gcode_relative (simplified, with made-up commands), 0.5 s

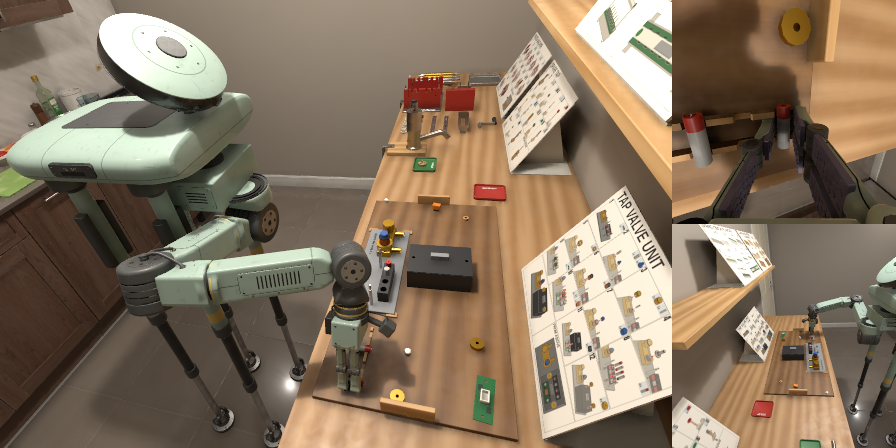R 562 -315 36, 0 -34 -94, -1 -94 34, 20. Base. Camera 723 -694 727, -28 75 -60, 96 26 -12

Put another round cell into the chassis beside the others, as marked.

G91 G1 X0.0 Y0.0 Z0.0 A0.0 B0.0 C0.0 S8.9
